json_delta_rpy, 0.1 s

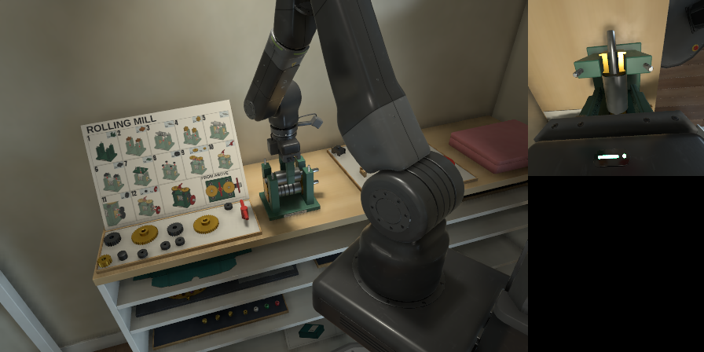R 444 -111 103, 0 -1 -100, -87 50 0, 50. Camera -110 457 629, 63 -55 -55, -70 -71 -9

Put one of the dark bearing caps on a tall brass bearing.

{"arm": {"position": {"x": 0.5, "y": -3.1, "z": 17.1}, "rotation": {"roll": 0.0, "pitch": 0.1, "yaw": 1.0}}}
